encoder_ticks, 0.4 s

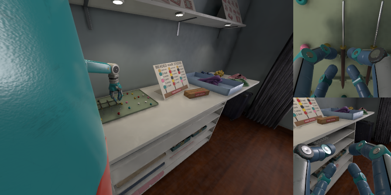R joints 5 29 -73 109 -86 -42 -123, 320 -29 147, 85 53 0, 38 -61 -70, 30, tips 0 -22 123, 22 0 123, 0 21 123, -22 0 123. L joints -3 64 0 60 -112 75 -164, 270 718 65, 0 1 -100, -71 -70 -1, 24, tips 0 19 123, 19 0 123, 0 -19 123, -19 0 123. Torso joints 564. Base. Head 58 28. Camera 124 77 407, 47 75 -47, 85 -53 0
2102,2383,1222,3283,1067,1566,643,30,0,-22,123,22,0,123,0,21,123,-22,0,123,2018,2775,2048,2733,775,2897,185,24,0,19,123,19,0,123,0,-19,123,-19,0,123,564,0,0,2048,2709,2366

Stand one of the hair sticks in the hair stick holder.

2102,2383,1222,3283,1067,1566,643,29,0,-22,123,21,0,123,0,21,123,-21,0,123,2043,2740,2018,2678,760,2856,161,24,0,19,124,19,0,123,0,-19,123,-19,0,123,564,0,0,2048,2709,2366
